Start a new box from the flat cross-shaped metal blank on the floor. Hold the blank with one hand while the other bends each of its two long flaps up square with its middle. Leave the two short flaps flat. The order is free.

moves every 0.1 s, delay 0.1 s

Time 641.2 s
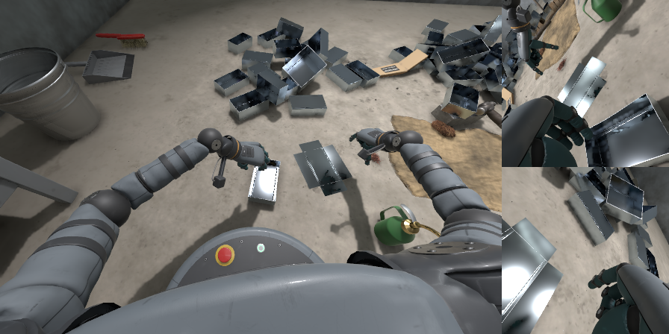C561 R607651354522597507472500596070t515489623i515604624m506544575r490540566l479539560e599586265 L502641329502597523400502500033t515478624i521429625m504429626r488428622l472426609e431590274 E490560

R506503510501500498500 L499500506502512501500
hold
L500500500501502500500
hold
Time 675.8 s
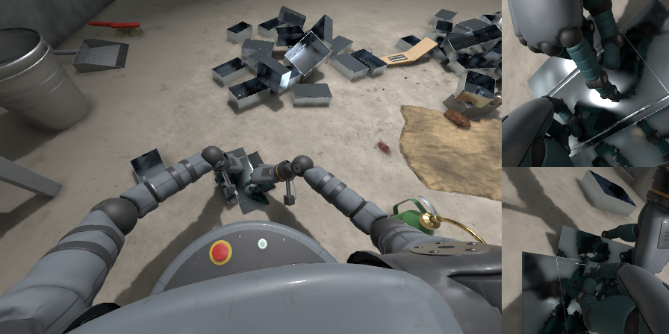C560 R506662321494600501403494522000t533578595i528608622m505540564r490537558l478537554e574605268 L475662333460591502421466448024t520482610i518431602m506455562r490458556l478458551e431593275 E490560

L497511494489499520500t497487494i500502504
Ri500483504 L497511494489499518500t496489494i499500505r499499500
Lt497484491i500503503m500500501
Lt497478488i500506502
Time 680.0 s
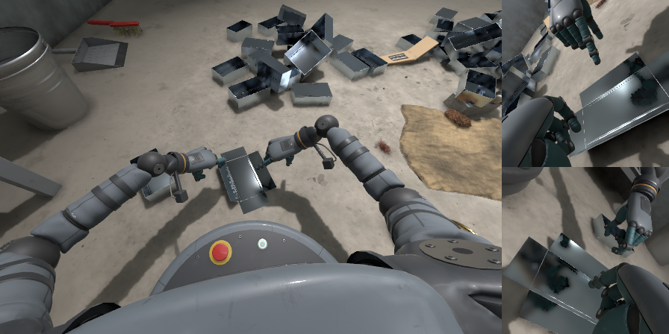C560 R519642334485598508403487478070t516489623i515605624m506543574r491539565l479538559e578595281 L464642327504598517416513447032t516486608i516420609m506456575r490460566l478461560e404588254 E490560

Rr500501501 Lt529482504i500479506m499497520r500501508l501500502
Lt548462495i502459502m497469546r498488538l500499517
Lt547444480i506447489m498416541r492443552l491473542
Lt521436467i508464486m499399507r493400523l480432534
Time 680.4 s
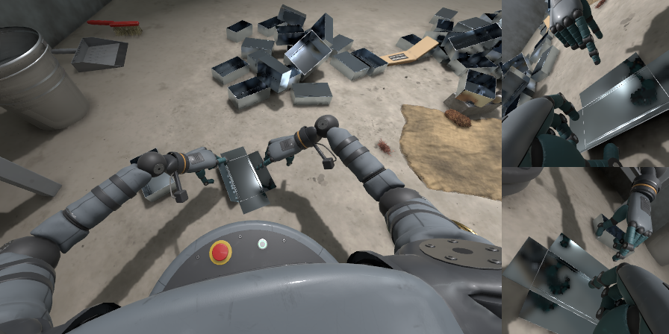C560 R519642334485598508403487478071t515488623i515605624m506543574r491540566l479539559e578595281 L464642327504598517416513447031t556461610i516388614m504441613r489457593l479462571e404588254 E490560

Lt493446468i509481488m501429483r495411492l479421505
Lt485469481i506493493m501473483r500461485l489449487
Lt489489494i504498498m500492493r500492493l499484490
Lt497504507i502507507m500526515r501512509l501497498
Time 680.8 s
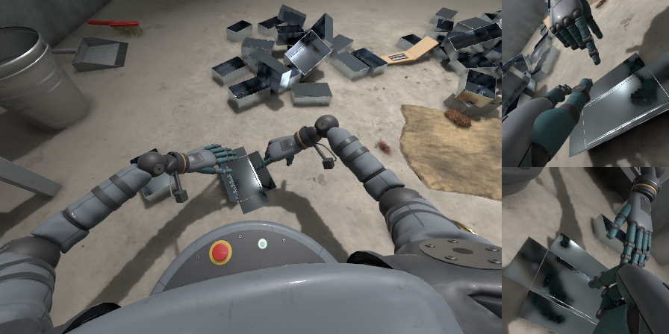C560 R519642334485598508403487478071t515488623i515605624m506543574r491540566l479539560e578595281 L464642327504598517416513447029t561399575i526359599m504352607r483363605l459383591e404588254 E490560

Lt491512514i502517515m501582513r503555516l503519511
Lt482517517i502522517m501605472r506594488l512563507
Lt477517512i501523514m501574443r506582447l518578473
Lt482511505r503541443l513555454
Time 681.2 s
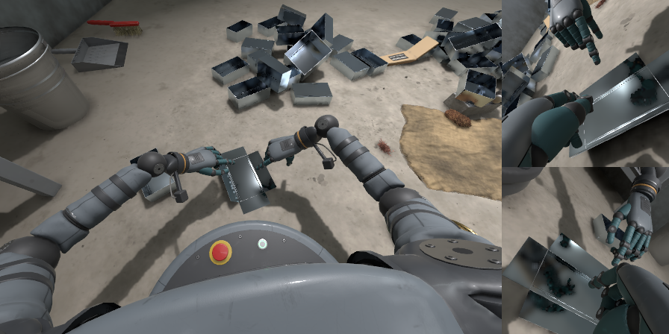C560 R519642334485598508403487478071t515488623i515605624m506543574r491540566l479539560e578595281 L464642327504598517416513447000t546413592i529378615m505451602r488443609l468429604e404588254 E490560

Lt491503499i500508504l507515461
Lt498503501m500500493l503500486
Lm500499495r500499495l501499495
Lt500503501l501499497
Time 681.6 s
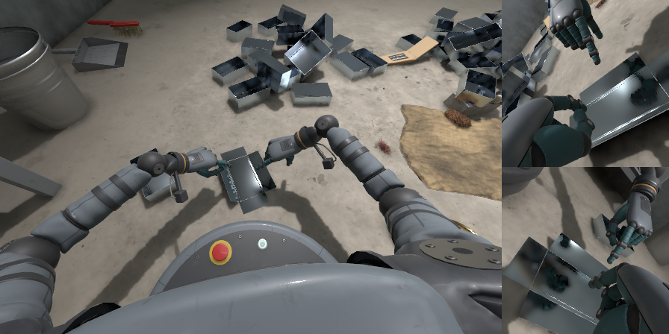C560 R519642334485598508403487478071t515488623i515605624m506543574r491540566l479539560e578595281 L464642327504598517416513447000t533420594i529390621m505461567r490464562l478463558e404588254 E490560

Rt500506502i500498501 Lr500500498l500500498
R500502500500500501500t500513501i500493501 L499500499499499500500r500499499l500500499
R499504500t500515500i500488501 L498501498t499500500
R499506499499500502500t500512497i500488499 L497502497498499501500
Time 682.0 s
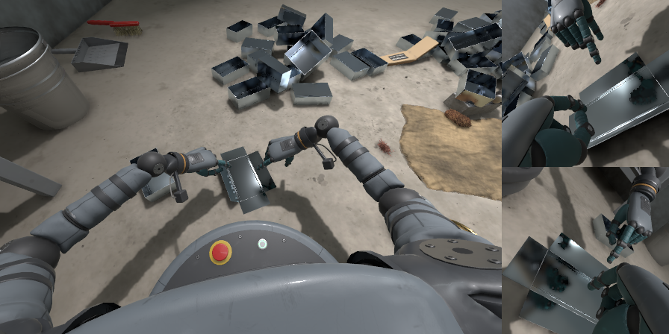C560 R519643334484598508404486478059t516497625i515599625m506543574r491540566l479539560e578595281 L464642327504599516417512446000t533422594i529390621m505460564r490463559l478463555e404588254 E490560

R499507499499500503500t500509491i500488491 L496502496497499501500
R499507499499501503500t500512484i500487484 L496502496497499501500
R499507499499501503500t500509486i501489485 L496502497497498501500
R499508499499500503500i500497493 L496502497497498501500
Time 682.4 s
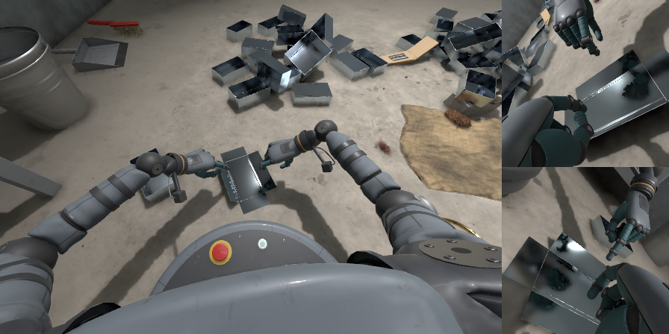C560 R518646333480598507404482479033t516513612i515580613m506543574r491540566l479539560e577596280 L462644325502599512418509444000t532422594i529390621m505460564r490462559l478463555e404587254 E490560

R498507499499500503500t500504497i500497497 L496502496497499500500
R499507499499500503500t500503500 L496502496497499500500
R499508499499500503500t500501500i500500499 L496503496497498501500
R499508499499500503500t500502499i500497499 L497502496497498501500
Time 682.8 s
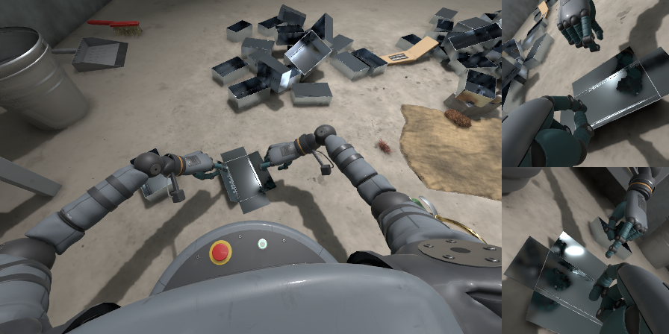C560 R517649333475597505405477479027t516518607i516576608m506543574r491540566l479539560e575597280 L461645323502600507419506442000t532422594i529390621m505460564r490462559l478463555e403587254 E490560

R499507499499500502500t500500499i500499500 L497502496497499501500
R499507499499500502500 L496502497497499501500
R499508500499500503500 L496502497497499501500
R499507500499500503500 L497502497498499500500
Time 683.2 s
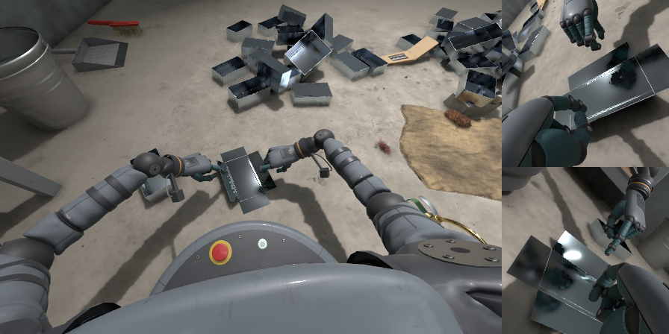C560 R517653333472596503406473479026t516518606i516575607m506543574r491540566l479539560e573599280 L459646322500600503420502440000t532422594i529390621m505460564r490462559l478463555e403587254 E490560

R499505499 L497502497498499500500
R499503500500500501500
R500501500
hold
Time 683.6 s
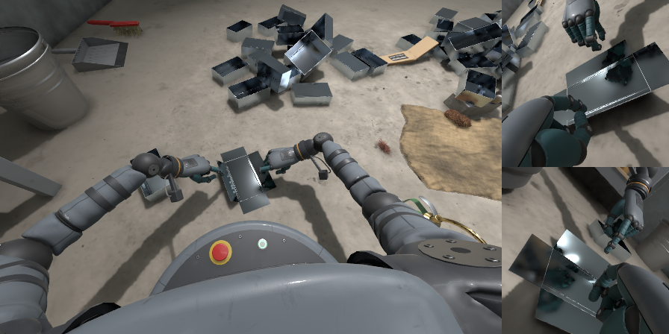C560 R516655332469595502407470480026t516518606i516575608m506543574r491540566l479539560e571599281 L458647321500600500421500439000t532422594i529390621m505460564r490462559l478463555e403586253 E490560

hold
R500501499 L500502499
R499502499 L499505499
R498503500 L499507499
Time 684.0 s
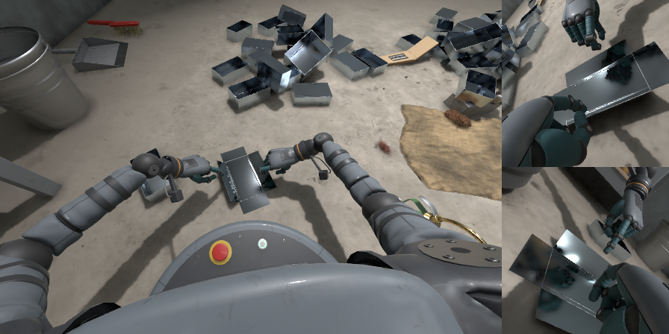C560 R516656332469595502407470480026t516518606i516575608m506543574r491540566l479539560e571600280 L458647320500600500421500439000t532422594i529390621m505460564r490462559l478463555e403587253 E490560

R498504500 L499507500
R498504499 L498506499
R499504499 L498505499
R499504499 L497504499
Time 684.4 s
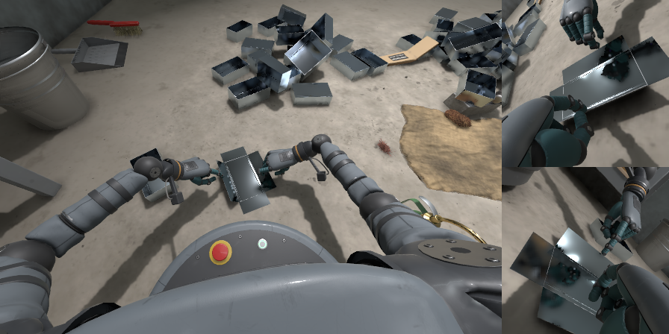C560 R515657332469595502407470480026t516518606i516575608m506543574r491540566l479539560e570600281 L457650320500600500421500439000t532422594i529390621m505460564r490462559l478463555e403588253 E490560

R498504500 L498504499i500501500
R498504500 L497504498
R499503499 L497504498
R499503499 L498503499
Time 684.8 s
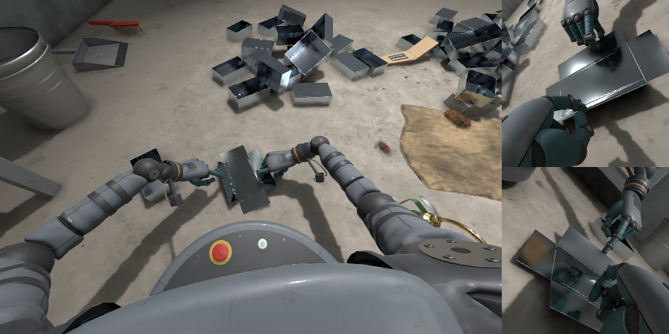C560 R515659332469595502407470480026t516518606i516575608m506543574r491540566l479539560e568600281 L456652320500600501421501439000t532422594i529390621m505460564r490462559l478463555e403588252 E490560

R499503499 L498502499
R499501500 L499502499
hold
Li499502501
hold
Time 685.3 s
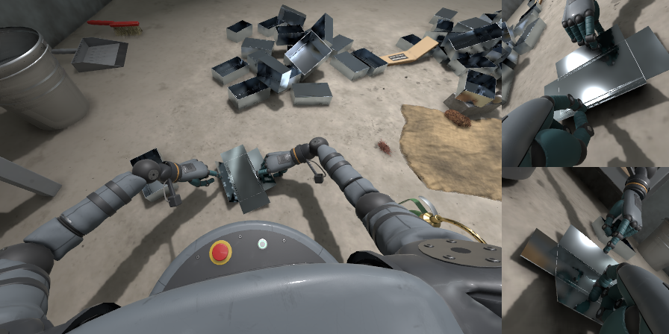C560 R514660332469595502407470480026t516518606i516575608m506543574r491540566l479539560e568601281 L456652320501600501421501439000t532422594i529389621m505460564r490462559l478463555e403588252 E490560

hold
R498499499
R495498497 Li500502501
R494499496500500499500
R493499496
R492500496
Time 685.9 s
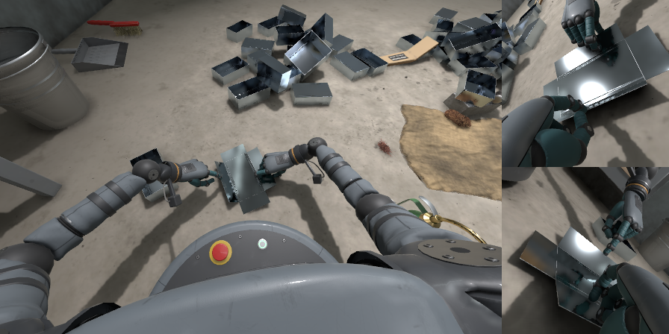C560 R513660331469595502407470480026t516518606i516576608m506543574r491540566l479539560e568601280 L456652320501600501421501439000t532422594i529390621m505460564r490462559l478463555e403588252 E490560

R492501497
R494501498
R495500498
R497500498
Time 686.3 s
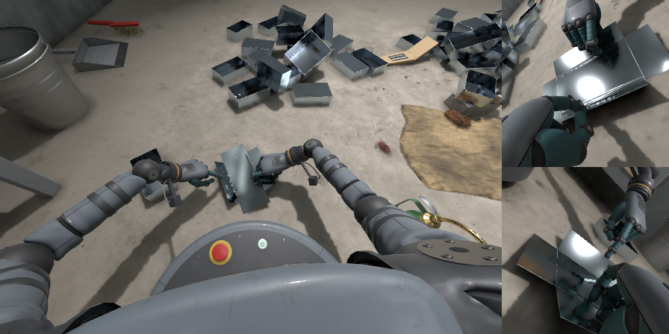C560 R509660330470595502406471480026t516518606i516576608m506543574r491540566l479539560e567602279 L456652320501600501421501439000t532422594i529391622m505460564r490462559l478463555e403588252 E490560

Li500500501
hold
hold
L500498499
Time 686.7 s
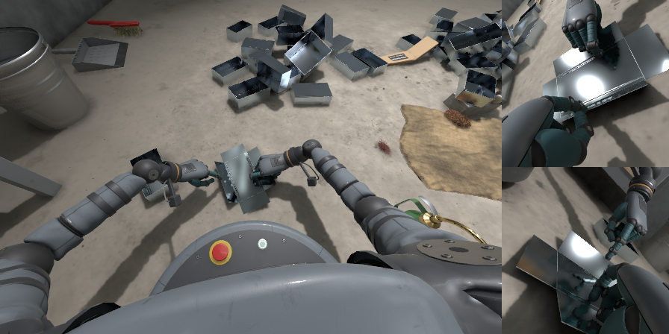C560 R509660329470595502407471480026t516518606i516576608m506543574r491540566l479539560e567602279 L456652320501600501421501439000t532422594i529390622m505460564r490462559l478463555e403588252 E490560

L500494500i500500499
L501490501
L502489501e498494504
Rt501500500 L507492505
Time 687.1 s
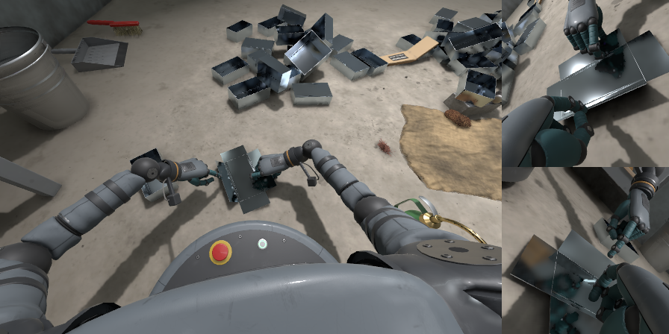C560 R509660329470595502407471480026t516518606i516576608m506543574r491540566l479539560e567602279 L456650320500600500421500439000t532422594i529391622m505460564r490462559l478463555e403587252 E490560

L514498510
L521505514
Rt500501500 L526509518
L529511520
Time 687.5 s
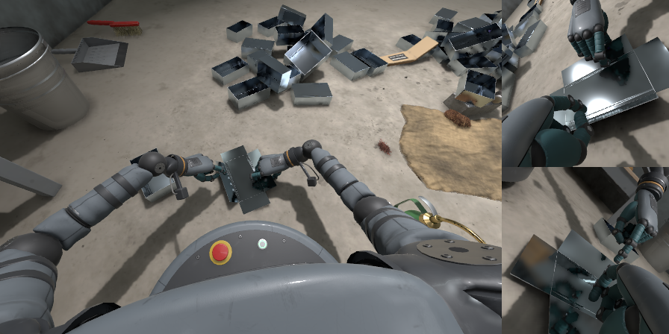C560 R509661329470595502407471480026t517518606i516576608m506543574r491540566l479539560e567602279 L462649324500600500421500439000t532422594i529390621m505460564r490462559l478463555e406588257 E490560

L528511520
L525509517
L520508513
Rt499500500 L511504508
